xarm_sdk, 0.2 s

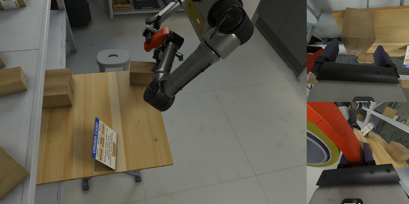R 229 -164 278, 25 97 3, 84 -23 49, 30. L 231 -24 243, 43 -10 -90, 28 96 3, 94. Base. Camera 485 826 1079, -18 -57 -80, -98 21 7
right.set_servo_cartesian([229.0, -163.9, 278.1, 86.1, -60.9, 169.0])
right.set_gripper_position(270)
left.set_servo_cartesian([230.9, -23.6, 242.7, 177.9, 25.9, 162.5])
left.set_gripper_position(850)
base.move(0.0, 0.0, 0.0)

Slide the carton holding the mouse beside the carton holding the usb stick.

right.set_servo_cartesian([234.4, -168.7, 280.1, 85.3, -62.2, 169.7])
right.set_gripper_position(0)
left.set_servo_cartesian([225.1, -23.0, 239.2, 179.9, 29.8, 168.0])
